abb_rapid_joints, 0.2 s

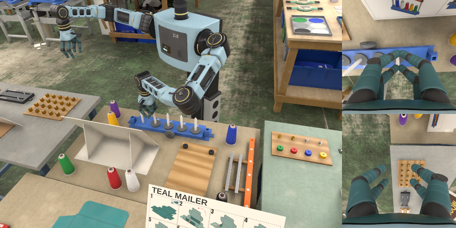R joints 117 80 -101 90 95 -106 -21, 435 -480 410, 0 0 -100, 86 51 0, 49, tips 19 -33 131, 19 33 131, -19 33 131, -19 -33 131. L joints 63 16 -95 110 -119 87 33, 305 -24 145, 0 -1 -100, 44 -90 1, 0, tips 19 7 131, 19 -5 131, -19 -7 132, -19 6 131. Torso joints 830. Base. Camera 853 831 968, -49 -59 -64, -73 68 -7
T_ROB_R: MoveAbsJ [117.2,80.1,-101.1,89.9,94.6,-105.6,-20.7], vmax, fine, tool0;
T_ROB_R: g_MoveTo 49.2;
T_ROB_R: Set_thumb [18.6,-32.6,130.8];
T_ROB_R: Set_index [18.6,32.8,131.0];
T_ROB_R: Set_middle [-18.6,32.8,131.0];
T_ROB_R: Set_ring [-18.6,-32.8,131.0];
T_ROB_L: MoveAbsJ [62.9,15.7,-95.4,110.4,-119.4,87.2,32.8], vmax, fine, tool0;
T_ROB_L: g_MoveTo 0.0;
T_ROB_L: Set_thumb [18.6,7.4,131.1];
T_ROB_L: Set_index [18.6,-5.1,131.3];
T_ROB_L: Set_middle [-18.6,-6.8,131.5];
T_ROB_L: Set_ring [-18.6,5.6,131.4];
Set_torso [829.8];
Set_base [0.0,0.0,0.0];

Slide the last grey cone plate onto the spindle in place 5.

T_ROB_R: MoveAbsJ [117.2,80.1,-101.1,89.9,94.5,-105.6,-20.8], vmax, fine, tool0;
T_ROB_R: g_MoveTo 49.5;
T_ROB_R: Set_thumb [18.6,-32.8,130.8];
T_ROB_R: Set_index [18.6,33.2,131.1];
T_ROB_R: Set_middle [-18.6,33.2,131.1];
T_ROB_R: Set_ring [-18.6,-33.1,131.1];
T_ROB_L: MoveAbsJ [61.8,26.7,-98.9,119.2,-122.6,84.4,30.8], vmax, fine, tool0;
T_ROB_L: Set_thumb [18.6,3.9,129.8];
T_ROB_L: Set_index [18.6,-0.2,128.4];
T_ROB_L: Set_middle [-18.6,-1.8,128.5];
T_ROB_L: Set_ring [-18.6,0.5,128.4];
Set_base [0.1,0.0,0.0];
